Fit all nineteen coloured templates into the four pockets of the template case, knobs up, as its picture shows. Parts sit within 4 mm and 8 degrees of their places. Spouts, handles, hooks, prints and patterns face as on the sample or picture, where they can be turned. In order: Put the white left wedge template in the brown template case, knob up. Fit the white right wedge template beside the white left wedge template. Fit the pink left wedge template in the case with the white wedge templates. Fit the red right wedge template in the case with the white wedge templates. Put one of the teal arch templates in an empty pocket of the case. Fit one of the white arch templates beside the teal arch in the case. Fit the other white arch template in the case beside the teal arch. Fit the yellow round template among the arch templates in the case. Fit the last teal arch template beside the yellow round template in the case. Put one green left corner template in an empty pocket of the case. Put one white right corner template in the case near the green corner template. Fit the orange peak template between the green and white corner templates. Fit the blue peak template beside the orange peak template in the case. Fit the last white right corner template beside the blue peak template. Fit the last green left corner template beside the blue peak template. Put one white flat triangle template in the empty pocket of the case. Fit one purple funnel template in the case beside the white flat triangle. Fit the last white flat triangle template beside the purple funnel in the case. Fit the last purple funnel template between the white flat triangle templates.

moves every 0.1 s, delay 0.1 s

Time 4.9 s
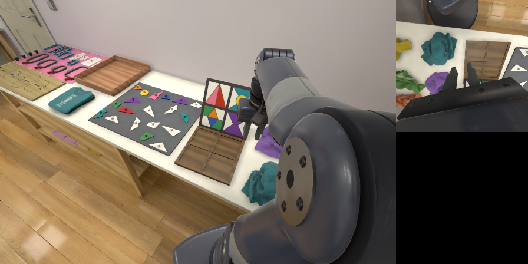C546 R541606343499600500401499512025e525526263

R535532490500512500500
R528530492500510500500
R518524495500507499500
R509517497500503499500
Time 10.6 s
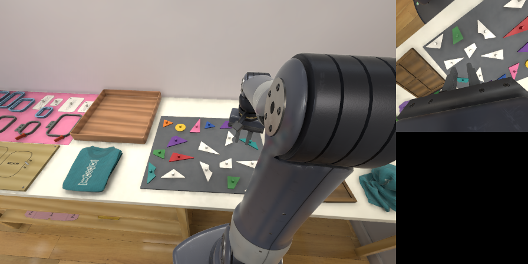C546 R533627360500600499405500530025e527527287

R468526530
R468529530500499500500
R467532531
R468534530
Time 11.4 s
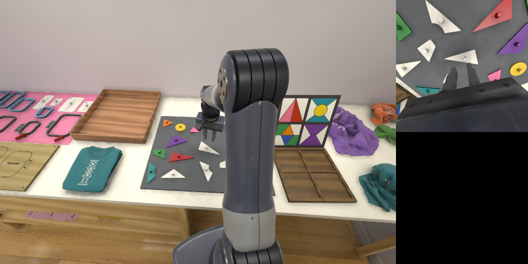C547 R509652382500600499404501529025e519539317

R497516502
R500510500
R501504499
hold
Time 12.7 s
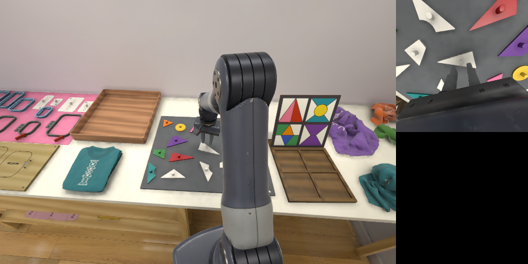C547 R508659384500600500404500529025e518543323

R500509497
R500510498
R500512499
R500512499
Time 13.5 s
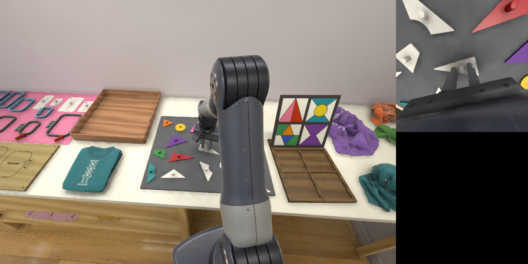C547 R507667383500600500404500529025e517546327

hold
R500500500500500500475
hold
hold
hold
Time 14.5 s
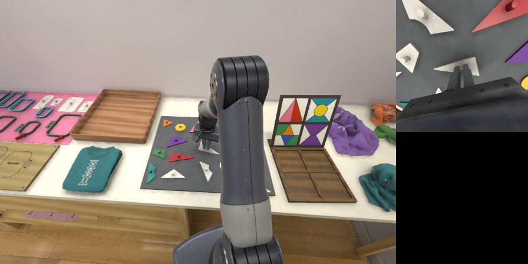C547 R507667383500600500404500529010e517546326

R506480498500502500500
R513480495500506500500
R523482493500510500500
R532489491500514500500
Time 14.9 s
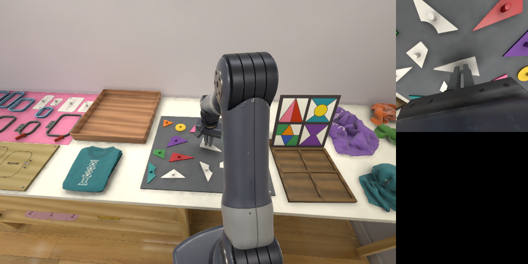C547 R510660382500600500406500533010e519542322

R537495489500516500500
R539499489500517500500
R541500490500518500500
R541499491500517500500
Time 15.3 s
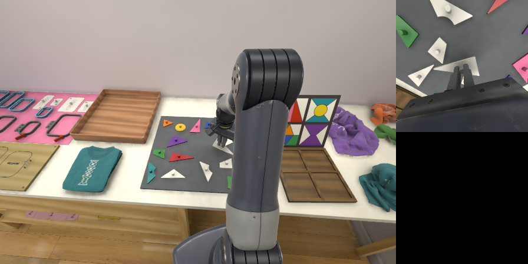C547 R526657378500600500416500554010e526539317

R541499491500517499500
R542500492500518499500
R541500493500518500500
R541500494500517500500
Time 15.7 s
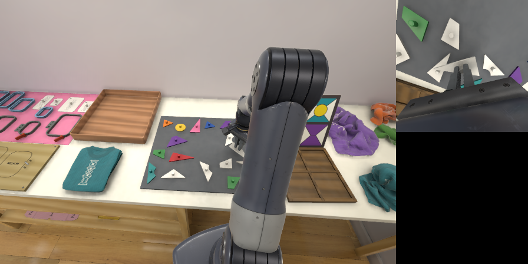C547 R544657374500600500434500575010e534538315

R542499494500517499500
R541499495500517499500
R541500496500518500500
R541500497500518500500
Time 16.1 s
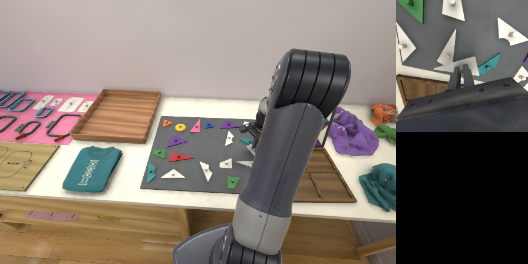C547 R562657372500600500456500590010e542539315

R541499497500517500500
R541499498500517499500
R540499499500517499500
R535501500500515500500
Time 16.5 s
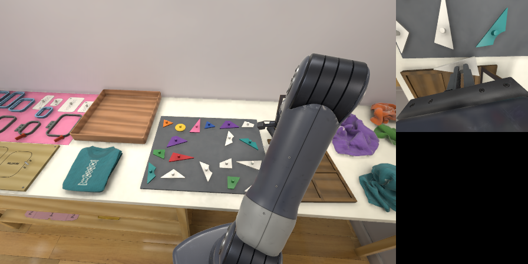C547 R583657371500600500485500599010e553542316

R527504500500511500500
R518508500500507499500
R508511500500504499500
R502510500
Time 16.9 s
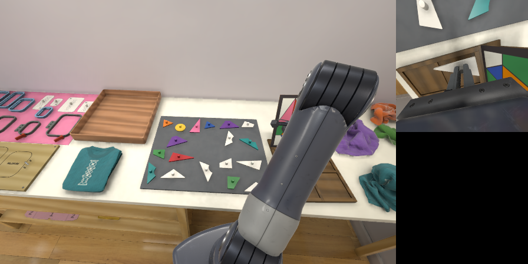C547 R592659371500600500499500600010e557545317

R500508499
R500505499
hold
R500500500
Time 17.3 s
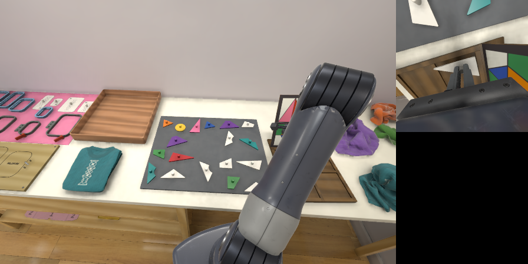C547 R593663371500600499501501600010e558547319

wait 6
R499500499
R498502500
R498504500
R498504500
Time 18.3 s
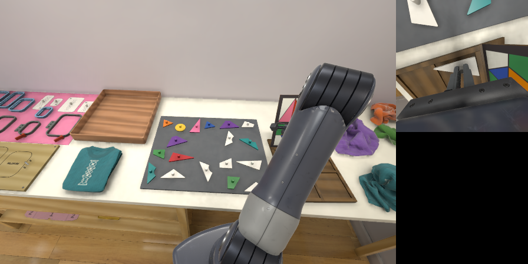C547 R593663371500600500501500600010e559547319

R498503500
hold
hold
hold
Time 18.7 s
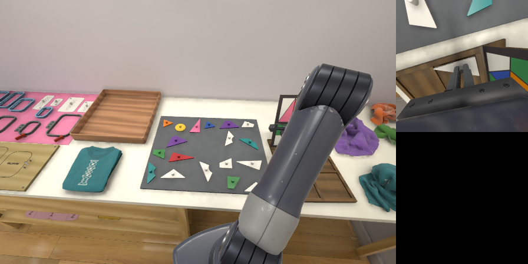C547 R592665371500600500501500600010e559548320

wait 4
R500500500
R500502500
R499503500500501500500
R499504500
R499504500
R498503500
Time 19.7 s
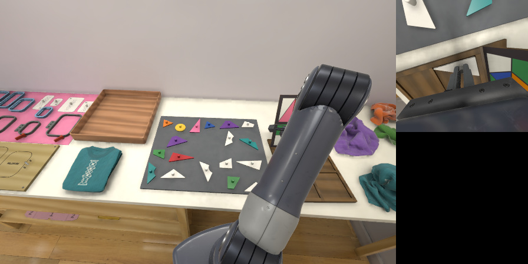C547 R592666372500600499502501600010e559549321

R498502501
hold
R499501500
R499500499
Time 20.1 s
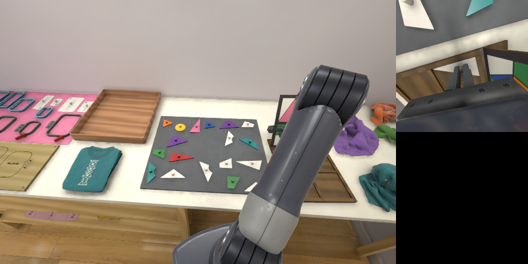C547 R592668372500600499501501600010e559549322

hold
hold
R499500499500500500515
hold
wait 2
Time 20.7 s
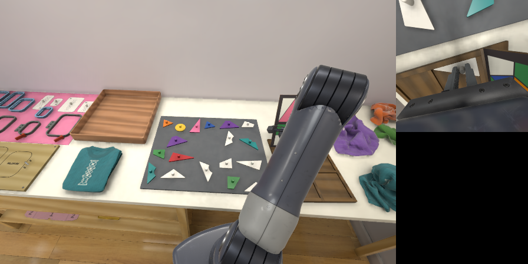C547 R592668372500600499501501600022e559549322

R500497500
R500493500
R497488499501501500500
R492484497501503500500
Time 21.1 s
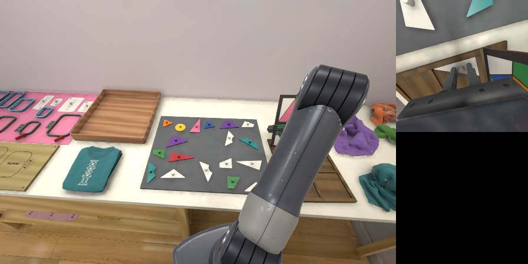C547 R592667372500600499501501600025e559549321

R481483493500506500500
R469487490500510501500
R458492486500514501500
R451497484500517500500
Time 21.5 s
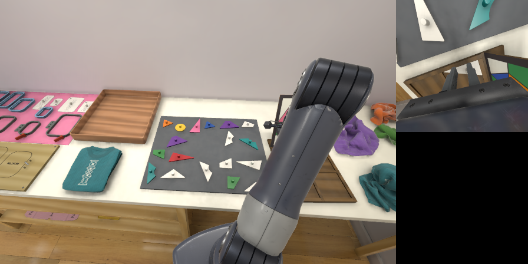C547 R581660369500600500513500599025e550541315

R451500484500517500500
R456502486500515500500
R468503490500511501500
R480504493500507501500
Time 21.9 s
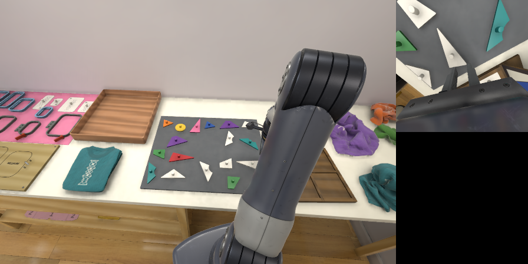C546 R563660363501600500534500594025e543537311

R491503496
R497502499500501500500
hold
hold
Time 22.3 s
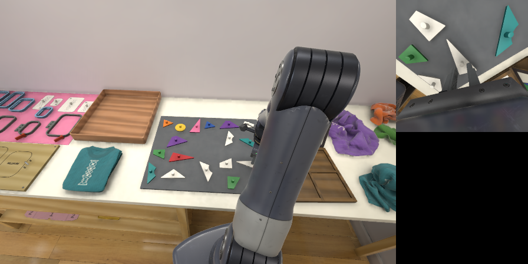C547 R558661361500600500541500591025e540536311

hold
R500504500
R500510501
R499513501
R500513501
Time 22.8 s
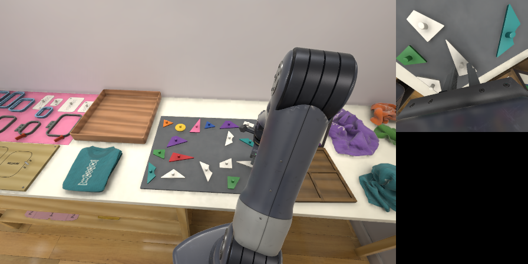C547 R558664361500600500541500591025e541538314

R500509500
R500504500
hold
hold
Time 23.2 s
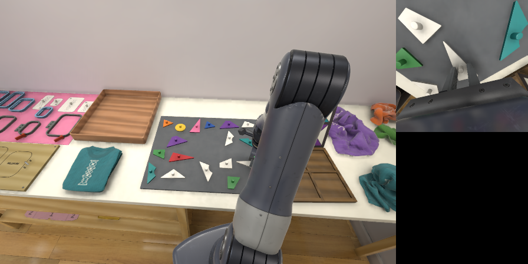C547 R558668362500600500541500591025e542539316

R500499499
R500499499500500500475
hold
hold
hold
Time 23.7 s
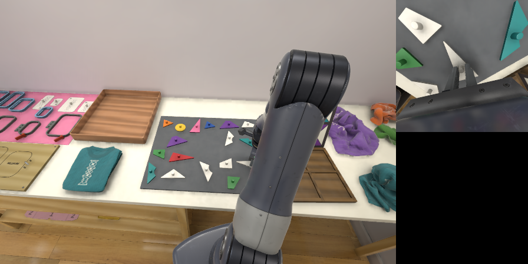C547 R557668361500600500541500591011e542539316

hold
hold
R500497500
R500492499
R502486500500498500500
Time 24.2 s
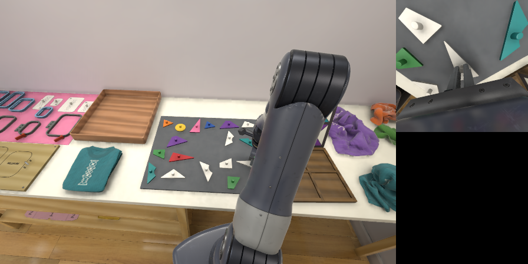C547 R557667362500600500541500591010e541539315

R506481500500494500500
R513480502500487500500
R521483504500477500500
R528490505500469500500
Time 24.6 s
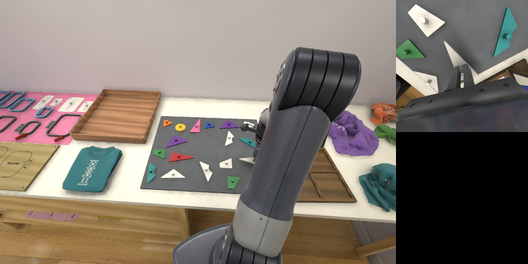C546 R561660362500600500531500595010e541536311

R534496506500464500500
R536499506499462500500
R537500506500460499500
R536500506500460499500
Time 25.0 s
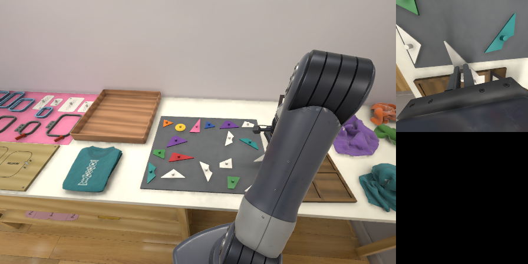C547 R574657365499600500479500598010e548538312

R536500506500460499500
R537500507500459499500
R537500506500460500500
R536499506500460500500
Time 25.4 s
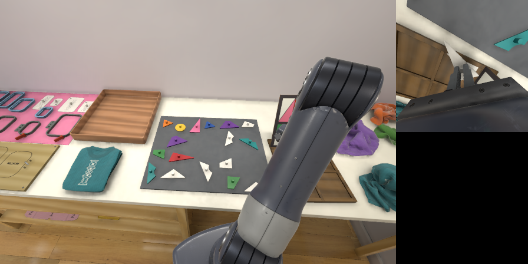C547 R590658368500600500427500568010e556543315

R534499506500461499500
R531501506500465499500
R524506504500473499500
R516510502500482499500
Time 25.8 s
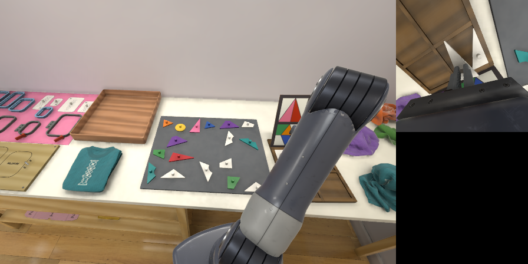C547 R606658371499600500402499517010e564548317

R507513501500491500500
R502514500500497500500
R500512500
R499507500
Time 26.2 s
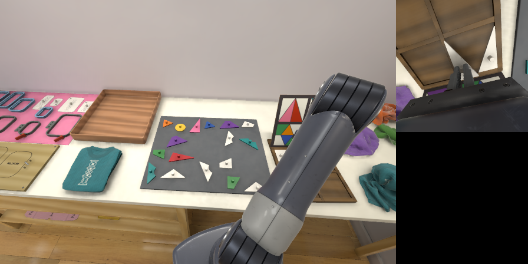C547 R610663371500600500400500500010e567553320

hold
hold
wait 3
R499498499
hold
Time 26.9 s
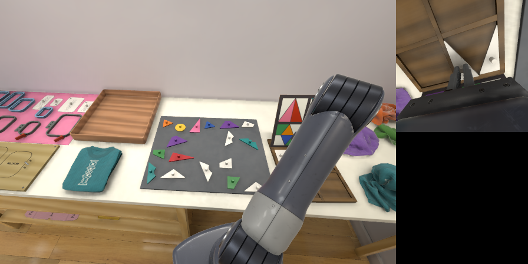C547 R610665372500600500400500500010e568554321

hold
R500500499
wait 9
R499501501
R499503501
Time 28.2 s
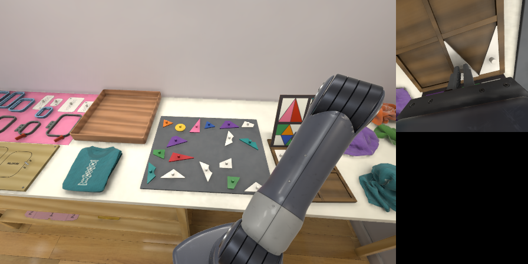C547 R610665371500600500400500500010e568553320

R500504500
R500503500
R501503501
R501502502
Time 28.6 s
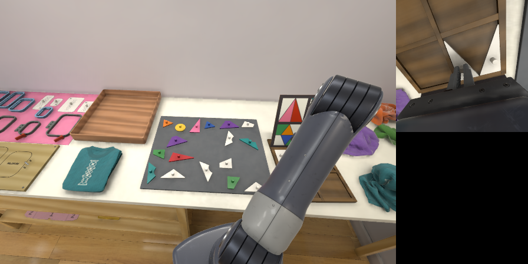C547 R610667372500600500400500500010e569555322

R501501501
hold
R500500500
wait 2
R500500500500500500515
